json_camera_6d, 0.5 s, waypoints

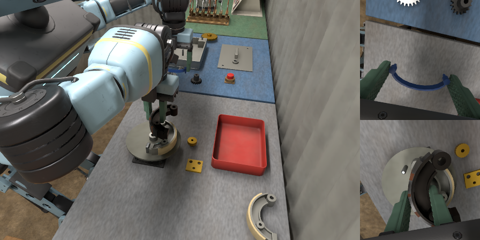R -64 -10 675, -1 76 65, 96 20 -21, 27. L -20 -180 842, -1 75 66, 98 15 -15, 86. Base. Camera 548, 1 -75 -66
{"right": {"position": [-0.064, -0.010, 0.675], "rotation": [0.292, -0.617, 0.731, 0.956, 0.199, -0.214], "gripper": 0.027}, "left": {"position": [-0.020, -0.180, 0.842], "rotation": [0.212, -0.643, 0.736, 0.977, 0.147, -0.153], "gripper": 0.086}, "base": [0.000, 0.000, 0.000]}

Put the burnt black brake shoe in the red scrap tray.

{"right": {"position": [0.135, -0.002, 0.675], "rotation": [0.292, -0.623, 0.726, 0.956, 0.197, -0.216], "gripper": 0.019}, "left": {"position": [-0.020, -0.181, 0.842], "rotation": [0.212, -0.642, 0.737, 0.977, 0.147, -0.153], "gripper": 0.080}, "base": [0.000, 0.000, 0.000]}
